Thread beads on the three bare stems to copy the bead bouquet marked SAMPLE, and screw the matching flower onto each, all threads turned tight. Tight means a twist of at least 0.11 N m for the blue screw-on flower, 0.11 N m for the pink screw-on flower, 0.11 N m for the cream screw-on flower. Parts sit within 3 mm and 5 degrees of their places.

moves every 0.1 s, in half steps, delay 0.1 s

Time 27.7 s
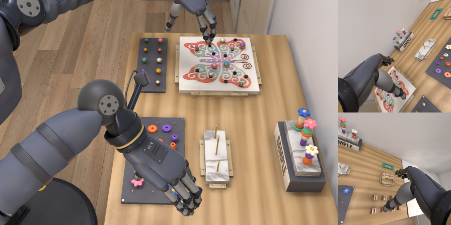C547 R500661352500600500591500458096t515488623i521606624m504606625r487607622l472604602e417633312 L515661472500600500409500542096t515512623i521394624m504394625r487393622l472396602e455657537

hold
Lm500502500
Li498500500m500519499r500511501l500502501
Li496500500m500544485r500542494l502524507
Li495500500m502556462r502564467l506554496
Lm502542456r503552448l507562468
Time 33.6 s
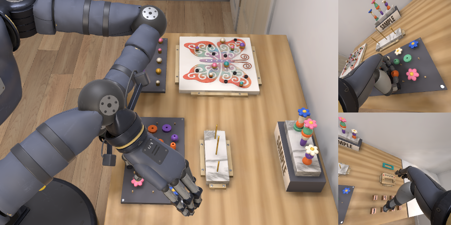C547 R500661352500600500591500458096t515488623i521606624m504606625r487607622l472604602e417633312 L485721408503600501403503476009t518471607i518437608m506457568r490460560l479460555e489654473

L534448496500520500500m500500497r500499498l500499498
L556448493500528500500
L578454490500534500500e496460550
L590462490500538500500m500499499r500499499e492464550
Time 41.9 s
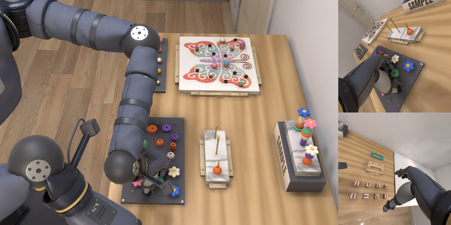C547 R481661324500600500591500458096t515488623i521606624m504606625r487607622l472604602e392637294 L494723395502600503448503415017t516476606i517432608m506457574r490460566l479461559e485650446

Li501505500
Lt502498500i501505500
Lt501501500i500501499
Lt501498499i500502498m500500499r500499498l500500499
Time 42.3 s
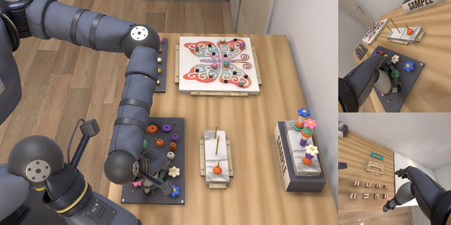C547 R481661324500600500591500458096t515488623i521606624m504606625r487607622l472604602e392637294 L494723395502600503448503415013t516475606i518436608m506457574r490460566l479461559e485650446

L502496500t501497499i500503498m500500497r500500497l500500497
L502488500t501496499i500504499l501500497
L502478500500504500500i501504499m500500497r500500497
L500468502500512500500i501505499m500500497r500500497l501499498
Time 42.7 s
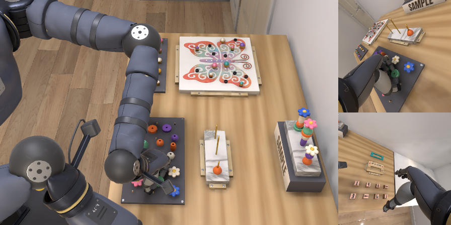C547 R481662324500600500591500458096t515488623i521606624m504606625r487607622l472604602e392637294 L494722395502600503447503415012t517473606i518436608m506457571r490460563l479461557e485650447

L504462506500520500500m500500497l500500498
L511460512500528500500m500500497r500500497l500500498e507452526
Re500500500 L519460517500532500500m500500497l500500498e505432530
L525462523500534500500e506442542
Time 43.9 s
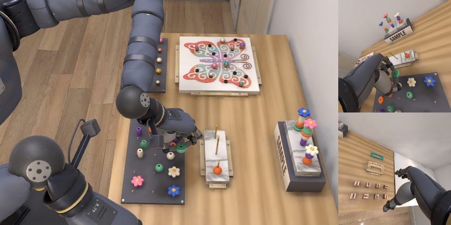C547 R481661324500600500591500458096t515488623i521606624m504606625r487607622l472604602e392637294 L510703408503600501405503469012t517473607i518436608m506455564r490459558l478459552e488629475

L538486534498536498500
L538488534498536498500
L540488534500536500500
L540488534500536500500
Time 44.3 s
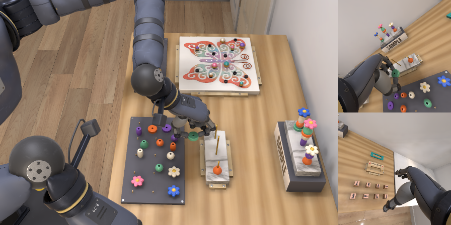C547 R481661324500600500591500458096t515488623i521606624m504606625r487607622l472604602e392637294 L518700415503600500400503495012t517473607i518436608m506455564r490459558l478459552e485628490

L538490534500536500500
L538492534500536500500
L538492534500536500500
L538494532500534500500
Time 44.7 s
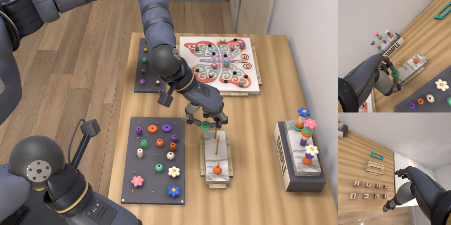C547 R481661324500600500591500458096t515488623i521606624m504606625r487607622l472604602e392637294 L527698422503600500402503522012t517473607i518436608m506455564r490459558l478459552e481629503

L533496528498530500500
L527498523498524500500
L517498515500516498500
L510500510500510498500
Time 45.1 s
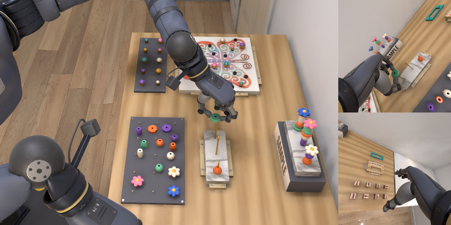C547 R481661324500600500591500458096t515488623i521606624m504606625r487607622l472604602e392637294 L533697428503600499409503541012t517473607i518436608m506455564r490459558l478459552e478631511

L504500506500506500500
hold
hold
L500500500
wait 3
L502522502t499498499i501505498r500499500e504500494
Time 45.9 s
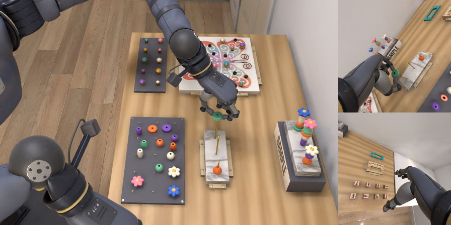C547 R481661324500600500591500458096t515488623i521606624m504606625r487607622l472604602e392637294 L534697429503600499410503544012t517473607i518436608m506455564r490459558l478459552e477632512

L504542504
L504538504
L502524500
L500514498
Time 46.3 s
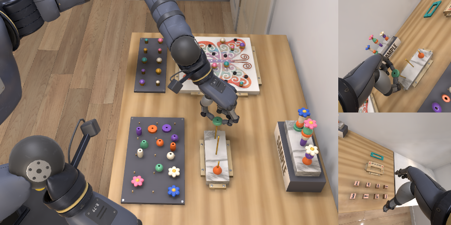C547 R481661324500600500591500458096t515488623i521606624m504606625r487607622l472604602e392637294 L535703429503600499410503544012t516472607i518436608m506455564r490458558l478459552e478633511

L498512500
L498512500
L500516500
L502524500
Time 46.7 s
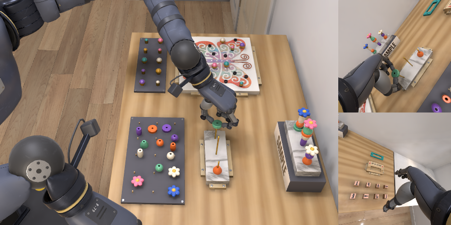C547 R481661324500600500591500458096t515488623i521606624m504606625r487607622l472604602e392637294 L535706429503600499410503544012t516472607i518436608m506455564r490458558l478459552e479634511

L500532500
L500536500
L500536500
L500536500
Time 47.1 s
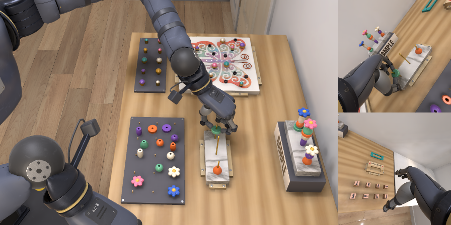C547 R481661324500600500591500458096t515488623i521606624m504606625r487607622l472604602e392637294 L535712429503600499410503544012t516472607i518436608m506455564r490458558l478459552e479637510

L500534500i500504499
L500524500t500499500i500501500
L500512500t500501500i500499500
Lt500503500i500498500
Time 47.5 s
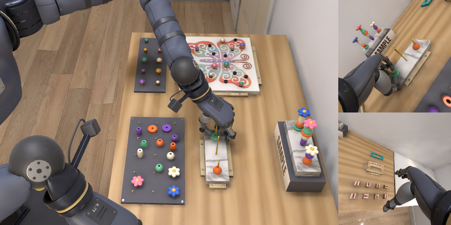C547 R481661324500600500591500458096t515488623i521606624m504606625r487607622l472604602e392637294 L535719429503600499410503544012t516472607i518435609m506455564r490458558l478459552e480640509

Lt500504500i500497499
Lt500505500i500496499
Li500495499m500501504r500502503l501502502
Lt500501500i499497500m500501507r500503504l500501504
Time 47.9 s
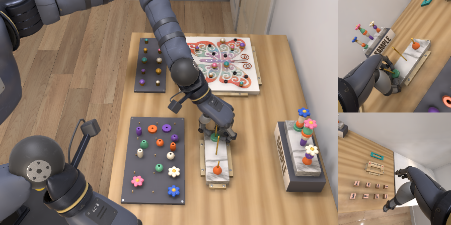C547 R481661324500600500591500458096t515488623i521606624m504606625r487607622l472604602e392637294 L535719429503600499410503544018t516476607i518432608m506455564r490458558l478459552e480641509

Lt500499499m500501507r500503504
L500498500m500500505r500500505l500500503
L500486500m500500503e498486502
L500468500m500500502r500499503l500500502
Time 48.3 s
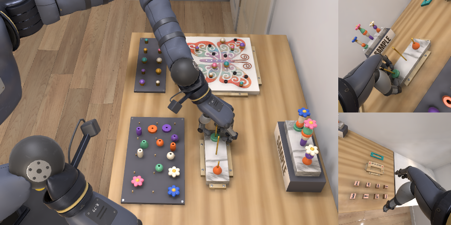C547 R481661324500600500591500458096t515488623i521606624m504606625r487607622l472604602e392637294 L535719429503600499410503544020t516477606i517429608m506456572r490461562l478460556e480641509

L500444500
L500426500m500500501
L500416500r500500501l501501501
L498418500l501501501e488464511
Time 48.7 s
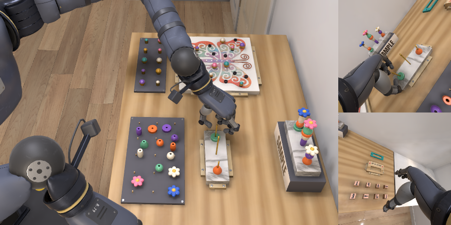C547 R481661324500600500591500458096t515488623i521606624m504606625r487607622l472604602e392637294 L535709429503600499410503544019t516477606i517429608m506456574r490460565l478460558e479636511

L498432500
L500452500
L500476500
L502490500
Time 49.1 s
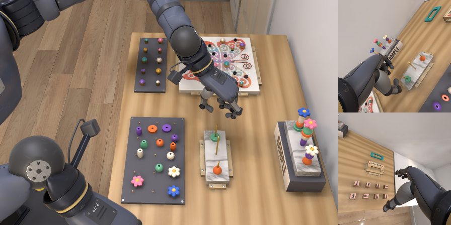C547 R481661324500600500591500458096t515488623i521606624m504606625r487607622l472604602e392637294 L535694429503600499410503544019t516477606i517429608m506456574r490460566l479461559e477630512

hold
L500500500
hold
Lt501502504i500496505m500500504
Lt501511513i501486514m499495522
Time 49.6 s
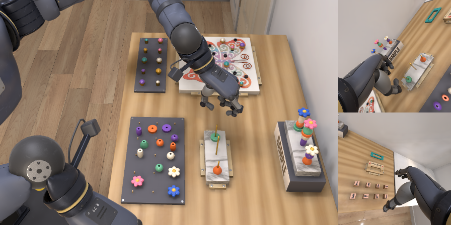C547 R481661324500600500591500458096t515488623i521606624m504606625r487607622l472604602e392637294 L535693429503600499410503544019t517477606i517429608m506456574r490460566l479461559e477630512

Lt502523518i503474517m498472544
Lt498531512i504472510m498449544
Lt499524505i505484503m498449528
Lt498512499i505493499m503465507
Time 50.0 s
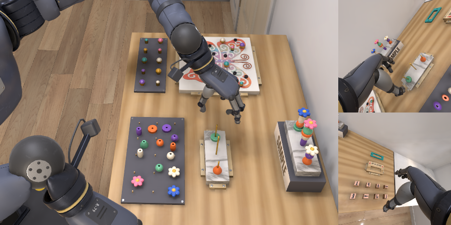C547 R481661324500600500591500458096t515488623i521606624m504606625r487607622l472604602e392637294 L535693429503600499410503544078t517504624i520399625m504421622r490460566l479461559e477630512

Lt499505499i503497499m502481500
Lm502491500
hold
hold
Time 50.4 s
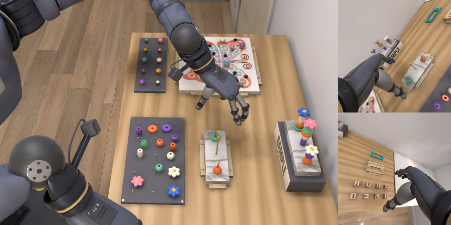C547 R481661324500600500591500458096t515488623i521606624m504606625r487607622l472604602e392637294 L535693429503600499410503544096t515512623i523398625m506394625r490460566l479461559e477630512

L492500500t500495501i501502500m500505500
L484500501t500489501i501510500m500512500
L474500501t500487501m500512500
L466500500500500502500t500487500m500512500
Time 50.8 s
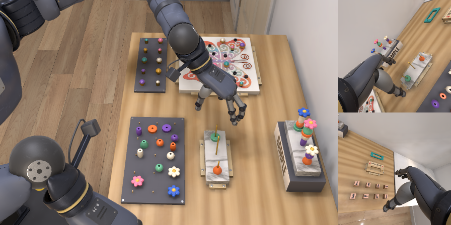C547 R481661324500600500591500458096t515488623i521606624m504606625r487607622l472604602e392637294 L533693429503600499410503544086t516504624i524405627m506402625r490460566l479461559e476630513

L462502500t499488500i500507499m500512500
L458504500t499487500i500511500m500512500
L456506502t500487500i500511500m500512500
L456508500t500489500i500511500m500512500e492498510
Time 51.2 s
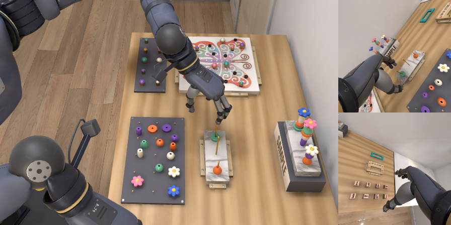C547 R481661324500600500591500458096t515488623i521606624m504606625r487607622l472604602e392637294 L524694430502600499410503544058t515489624i524416626m506417625r490460566l479461559e475630516

L458512500t500490500i500512500m500512500e494496506
L458516500502500502500t500501500i500501500m500501500
L460520500t501495499i499503499m500503499r500500498l500500499
L464526500t500497500i500504500m500502500r499500500l500500501
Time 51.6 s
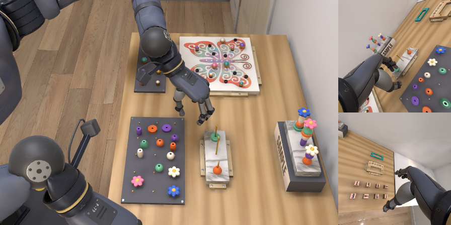C547 R481661324500600500591500458096t515488623i521606624m504606625r487607622l472604602e392637294 L515697430502600499410502544040t515481624i524425626m506426626r490460566l479461559e473630518

L468530502500498502500t500496500i500505500
L470534501t500501500i500499500m501500500r500500501l500500501
L476536499t500495499i500502499m500503499r500500499l500500499
L480538499t500499500i500501500m500501500r501500500l501500500
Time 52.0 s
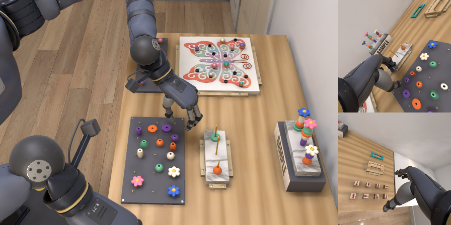C547 R481661324500600500591500458096t515488623i521606624m504606625r487607622l472604602e392637294 L509703430501600499410501544034t515478624i524428625m506429625r490460566l479461560e474633519

L486534501t500497500i500503500m500502500r500500499l500500499
L490528500t500495500i500504500m500503500r500500497l500500498
L496518500t500501500i500501500m500499500r499500500l500500501
L498512500i500499500m500499500r500500501l500500501
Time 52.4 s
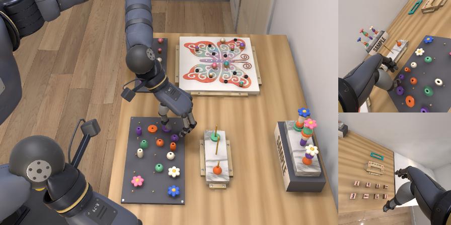C547 R481661324500600500591500458096t515488623i521606624m504606625r487607622l472604602e392637294 L506710430501600500410501543026t515473624i524432625m506432625r490460564l478461558e474636518

L500506500
L498504500500500502500
hold
L500500500
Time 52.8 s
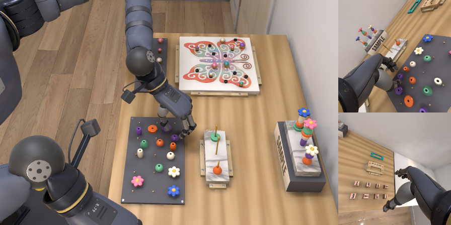C547 R481661324500600500591500458096t515488623i521606624m504606625r487607622l472604602e392637294 L506711430500600500410500544031t515476624i524430625m506430625r490460566l478461560e475637518

hold
hold
L500510500
L500522500
L500526500e507502488
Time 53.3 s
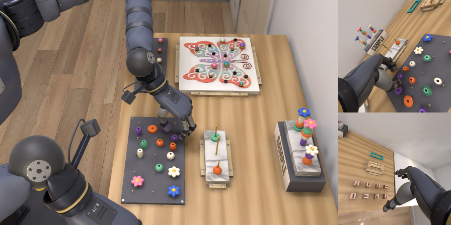C547 R481661324500600500591500458096t515488623i521606624m504606625r487607622l472604602e392637294 L506713430500600500410500544031t515476624i524430625m506430625r490460566l478461560e475637518

L500524500e506502492
L500518500
L498514500t500497500i500504500m500504500
L500506500t500496500
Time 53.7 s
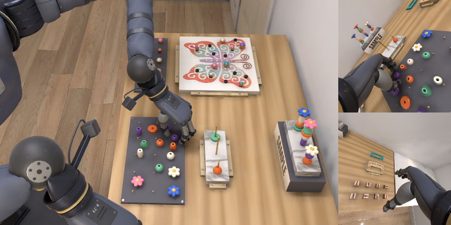C547 R481662324500600500591500458096t515488623i521606624m504606625r487607622l472604602e392637294 L506718430500600500410500544031t515476624i524430625m506430625r490460566l478461560e476639516

Li500504500m500505500
Lt500497500i500504500m500505500
L500500500t500497500i500504500m500505500
Lt500497500i500505500m500505500
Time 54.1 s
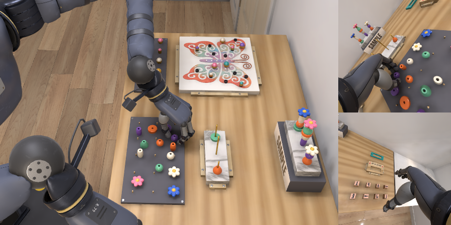C547 R481661324500600500591500458096t515488623i521606624m504606625r487607622l472604602e392637294 L506718430500600500410500544021t515472624i524435625m506437625r490460566l478461560e476639516

Lt500497500i500505500m500505500
Lt500497500i500505500m500505500
Lt500501500i500505500m500499500
Lt500497499i500501499m500501499
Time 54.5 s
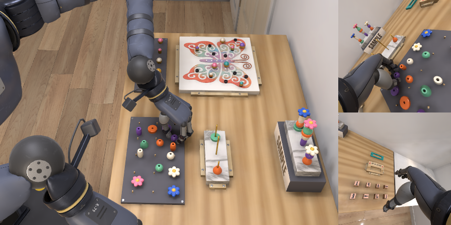C547 R481661324500600500591500458096t515488623i521606624m504606625r487607622l472604602e392637294 L506718430500600500410500544015t515471624i524440626m506441626r490460566l478461560e476639516

Lt501492498i499502499m500503498r500500498l501500498
Lt501490498r500500497
Lt501493499l501500497
Li499504499r500500497
